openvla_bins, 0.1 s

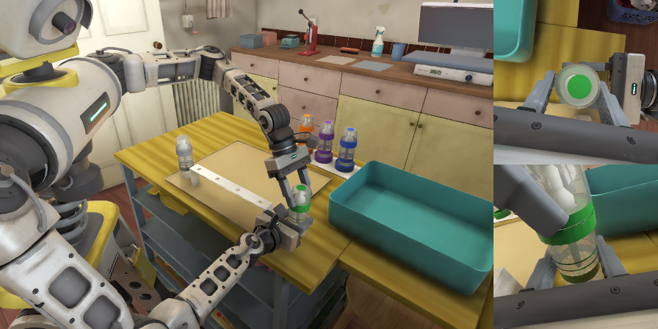R 141 138 812, 67 -24 70, 73 35 -58, 50. L 134 82 772, 32 93 15, -76 35 -55, 54. Base. Camera 603, -2 -85 -53

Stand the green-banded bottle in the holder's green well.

128 128 128 128 128 128 92 128 128 128 128 128 128 100 128 128 128
